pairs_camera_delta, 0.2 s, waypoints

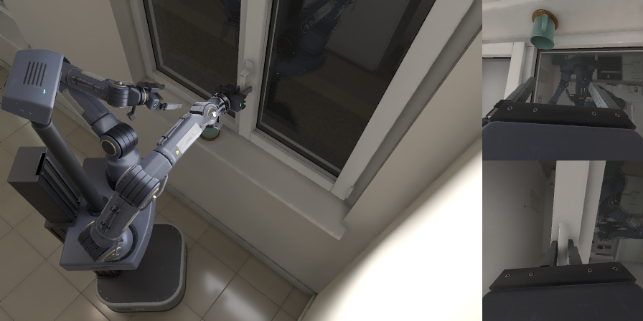R 16 -254 1270, 59 -48 64, -80 -41 43, 19. L -275 -248 1389, 63 -13 77, -62 -67 40, 109. Camera 2298, 5 -53 -84

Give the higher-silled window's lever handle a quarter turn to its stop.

R: position x=+21 y=+11 z=-14 rotation rx=-8.3 ry=+9.5 rz=-5.2 grip=-19 | L: position x=+2 y=+1 z=-1 rotation rx=+0.1 ry=+0.0 rz=+0.1
